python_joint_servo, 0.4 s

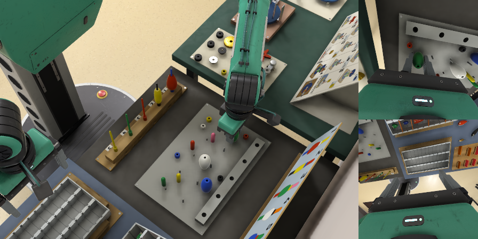R joints 113 69 -88 119 -71 106 -127, 452 -344 1063, 0 0 -100, 0 -100 0, 110. L joints 84 30 -96 92 84 -81 63, 613 113 790, 0 0 -100, 0 -100 0, 27. Torso joints 543. Base. Camera 858 -423 1797, -33 41 -85, 79 61 -2
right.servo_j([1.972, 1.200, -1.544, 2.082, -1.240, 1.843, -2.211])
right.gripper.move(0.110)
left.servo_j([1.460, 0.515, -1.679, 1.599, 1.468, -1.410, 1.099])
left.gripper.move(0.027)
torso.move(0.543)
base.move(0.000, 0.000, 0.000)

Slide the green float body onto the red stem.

right.servo_j([1.973, 1.200, -1.544, 2.082, -1.239, 1.844, -2.211])
left.servo_j([1.541, 0.529, -1.654, 1.728, 1.528, -1.476, 1.204])
left.gripper.move(0.000)
